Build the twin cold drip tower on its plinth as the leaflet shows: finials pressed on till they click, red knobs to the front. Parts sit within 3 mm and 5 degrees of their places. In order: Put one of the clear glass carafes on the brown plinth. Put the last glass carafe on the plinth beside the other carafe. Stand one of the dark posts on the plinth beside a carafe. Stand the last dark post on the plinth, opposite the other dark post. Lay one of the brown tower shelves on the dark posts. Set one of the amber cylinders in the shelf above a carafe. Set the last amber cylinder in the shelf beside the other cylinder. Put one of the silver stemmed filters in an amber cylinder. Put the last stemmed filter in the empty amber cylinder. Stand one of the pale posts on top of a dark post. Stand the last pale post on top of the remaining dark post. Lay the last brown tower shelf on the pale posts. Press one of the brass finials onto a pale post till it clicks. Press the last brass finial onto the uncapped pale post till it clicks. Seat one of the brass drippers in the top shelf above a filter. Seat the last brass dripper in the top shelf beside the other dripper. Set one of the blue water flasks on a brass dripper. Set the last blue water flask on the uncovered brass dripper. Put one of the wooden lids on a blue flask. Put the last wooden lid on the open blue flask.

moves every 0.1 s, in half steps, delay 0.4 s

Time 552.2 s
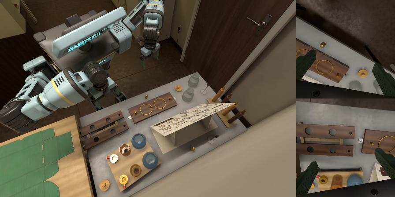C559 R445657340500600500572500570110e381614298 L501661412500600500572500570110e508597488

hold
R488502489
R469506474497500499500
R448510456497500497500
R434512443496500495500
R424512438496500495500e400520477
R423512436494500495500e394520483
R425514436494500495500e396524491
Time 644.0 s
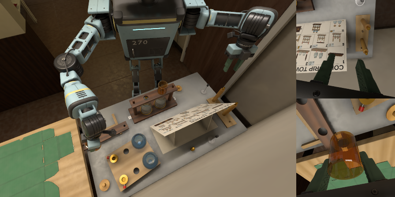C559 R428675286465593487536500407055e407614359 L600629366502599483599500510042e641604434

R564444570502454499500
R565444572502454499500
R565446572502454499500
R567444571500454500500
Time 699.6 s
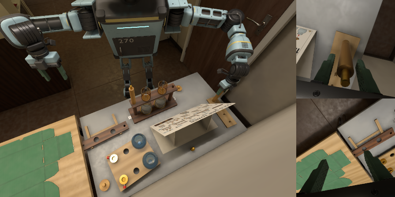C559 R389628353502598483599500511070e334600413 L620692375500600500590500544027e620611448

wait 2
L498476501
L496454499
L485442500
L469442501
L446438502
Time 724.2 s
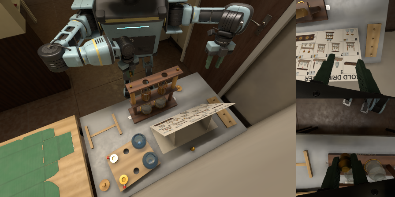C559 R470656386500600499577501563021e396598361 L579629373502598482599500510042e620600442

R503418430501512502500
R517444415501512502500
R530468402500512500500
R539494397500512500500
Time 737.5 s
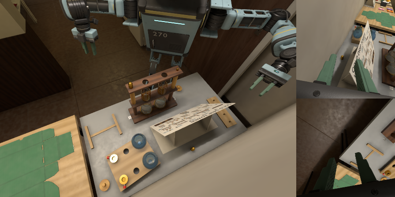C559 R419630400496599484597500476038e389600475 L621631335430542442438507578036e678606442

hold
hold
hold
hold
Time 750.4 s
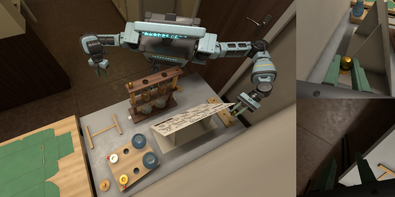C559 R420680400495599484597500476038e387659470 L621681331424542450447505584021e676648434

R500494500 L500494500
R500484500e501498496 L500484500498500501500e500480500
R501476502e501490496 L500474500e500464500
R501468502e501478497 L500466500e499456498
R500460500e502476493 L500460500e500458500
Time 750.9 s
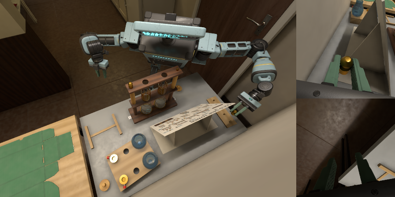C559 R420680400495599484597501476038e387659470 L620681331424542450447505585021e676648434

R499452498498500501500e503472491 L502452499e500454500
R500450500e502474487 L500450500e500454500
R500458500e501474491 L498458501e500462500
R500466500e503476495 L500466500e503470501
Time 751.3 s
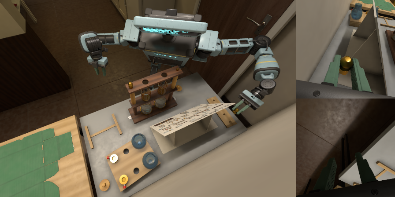C559 R420673400495599483597500476038e388655469 L620673331424541450447506585021e676640434

R500462500e503472495 L500462500e502466499
R500458500e503466495 L500456500e500458500
R500464500e503468497 L500462500e500462500
R500464500e503470497 L500462500e503464501
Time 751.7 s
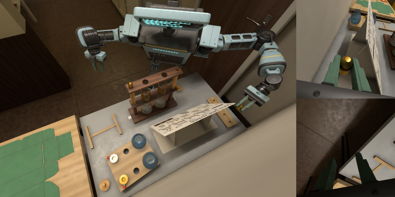C559 R420664400495598483597500476038e388650467 L620664331424542450447505585021e676632434

R500456500e503464497 L500456500498500501500e501460502
R500456500e502462499 L500458500e501458502
R500456500e502460499 L500456500e500460500
R500462500e503464501 L500460500e502464499
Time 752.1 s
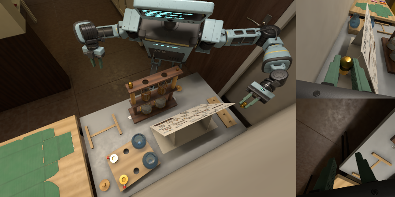C559 R420655400495598483597500476038e389643466 L620655331424541450447505585021e677623434

R500460500e503462501 L500458500e502462499
R500456500e503458503 L500454500e502460499
R500454500e503454503 L500454500e503458501
R500454500e503456503 L500454500e503456501
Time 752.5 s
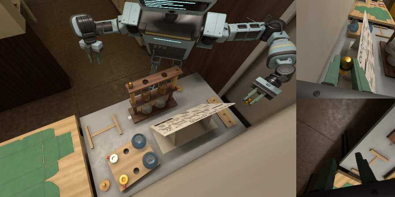C559 R420646400495598483597501476038e389634465 L620646331424541449447506585021e677615435

R500456500498500501500e504458505 L500456500e503456501
R500454500e504456505 L500454500e503456501
R500452500e504454505 L501452502e503456501
R500456500e506456505 L501454502e503458501
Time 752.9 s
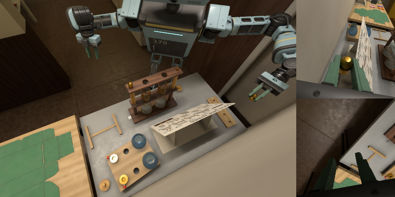C559 R420636400495598483597501476038e390624466 L620636331424541449447506585021e677606435

R501454502e506454505 L500452500e503456501
R499458503e506458506 L500458500e503460501
R498462501e508460506 L500464500e503466501
R500468500e509460508 L500466500e503466501
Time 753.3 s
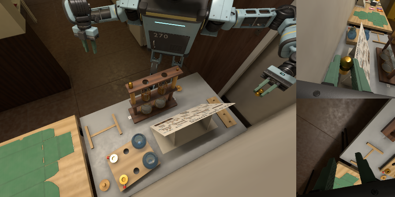C559 R420626400495598482597500476038e391615467 L621626332424541449447506585021e678596435

R502474499502500499500e508460512 L500476500e502470499
R499488498e507472510 L500490500e501480497
R499496498502500499500e506486505 L499496498502500499500e501490496
R499504498 L499506498
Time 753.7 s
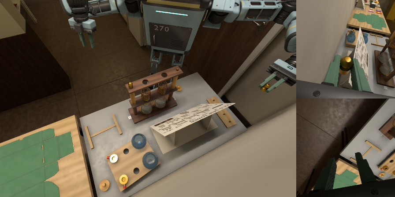C559 R420617401495598482597501476038e392606468 L620617332424541449447506585021e678588435

hold
hold
R501494502
hold
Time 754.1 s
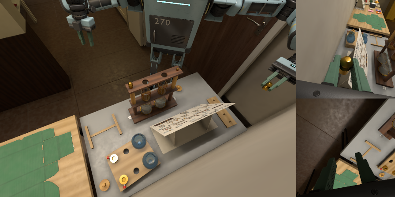C559 R420616400496599484597500476038e394602469 L620617331424542450447505585021e678586434

B500499501
B501497505
B502494511
B503490517
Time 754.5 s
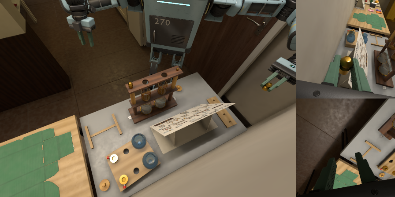C559 R420616400495599484597500476038e393602469 L620617331424542450447505585021e678586434

B504486522
B505483527
B505480532
B506477537
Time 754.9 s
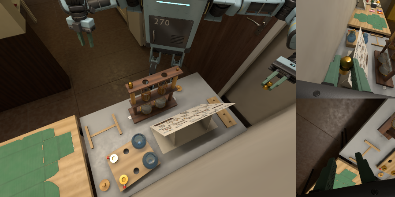C559 R420616397496599483598501479038e391602465 L622617334426542448445505583021e677586438

B508474542
B509471546
B509469549
B510467553
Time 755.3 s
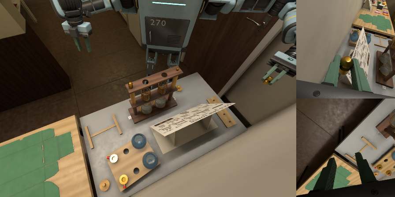C559 R418616386497599483599501488038e384602451 L626617342431542441437505578021e671586451

B511466556
B511465558
B512463560
B512462561
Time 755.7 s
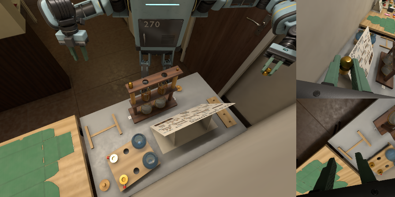C559 R419616368500599483600501503038e375602427 L631617355440542431426505567021e659586470

B512462562
B512462563
B512461563
B512462563
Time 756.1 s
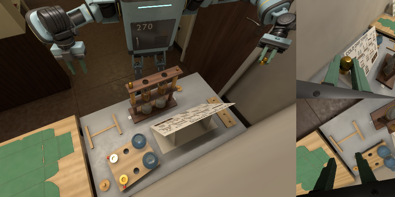C559 R423616347503599483598501521038e370602397 L634617372454542422415505553021e641586490

B512463561
B512463560
B511464558
B510466555
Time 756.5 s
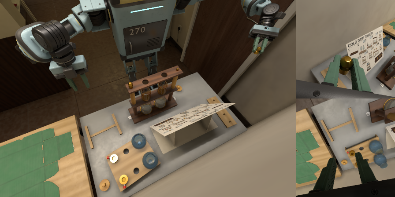C559 R432616326506599484592500539038e370602365 L634617391469542414407505536021e619586508

B510468551
B509470549
B508473545
B507475540
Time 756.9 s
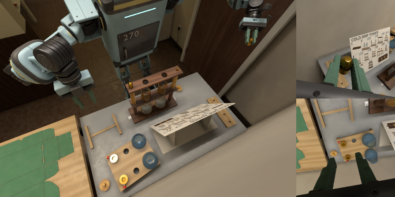C559 R443616308509599485584500554038e375602337 L631617407484542410402505520021e596586520

B507478535
B506481531
B504484526
B503488520
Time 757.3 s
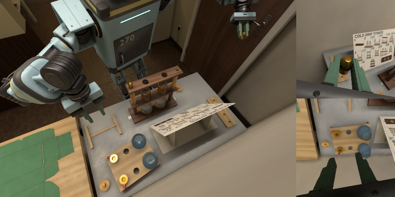C559 R454616296511599487576500565038e383602315 L627617419497542409400505506021e577586526

B502491514
B502495508
hold
hold
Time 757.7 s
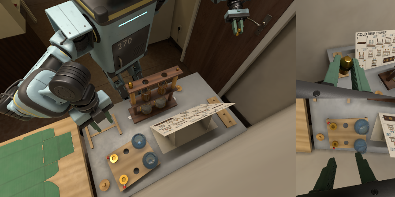C559 R461616289512599488571500571038e389602303 L624617426504542409400505498021e565586529

hold
hold
hold
hold
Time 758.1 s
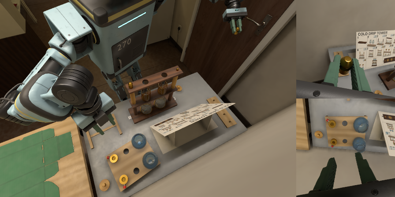C559 R463616288512599488570500572038e390602300 L623617427505542409400505497021e564586529

hold
hold
L474504483500510500500
L447508464500522500500
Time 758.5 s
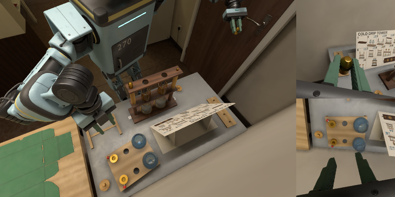C559 R463616288512599488570500572038e390602300 L623617427505542409400505497021e564586529

L426510452503532501500
L418512448503536501500
L413514446503536501500
L412512446503538501500
L412512448501538502500
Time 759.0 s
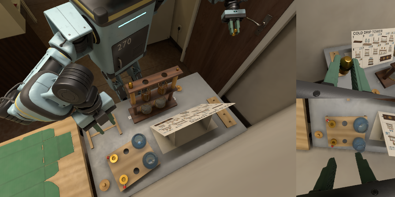C559 R463616288512599488570500572038e390602300 L616618423496542409400505507021e565587527

L414512448501536502500
L414512448503536501500
L415512450503538501500
L415512450503538501500
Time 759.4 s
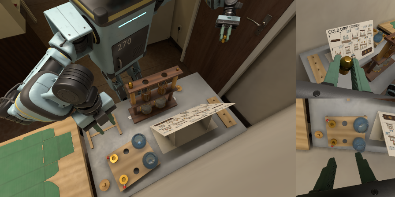C559 R463616288512599488570501572038e390602300 L597620411471543415406504534021e571593521

L415512450501536502500e532528435
L415512450501536502500e530528430
L417512449502536499500
L417512451502536499500
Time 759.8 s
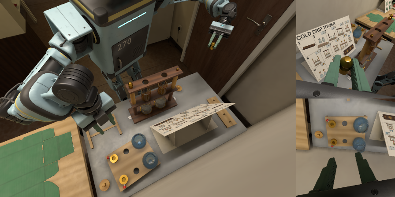C559 R463616288512599488570501572038e390602300 L578623400448544427419502559021e578601510

L420510452503536501500
L430510459501532502500
L448508468501524502500
L469504483500512500500
